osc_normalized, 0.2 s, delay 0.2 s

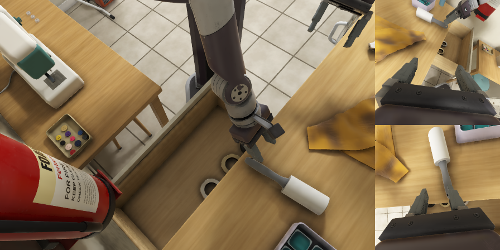R 555 65 984, 33 37 -87, 75 -66 1, 49. L 271 279 1044, 66 -49 -56, -49 -86 18, 94. Camera 750 -66 1623, -40 -9 -91, 4 99 -11

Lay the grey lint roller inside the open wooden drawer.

[0.057, 0.036, -0.149, 0.013, 0.002, 0.007, -0.04, 0.000, 0.000, 0.000, 0.000, 0.000, 0.000, -1.00]
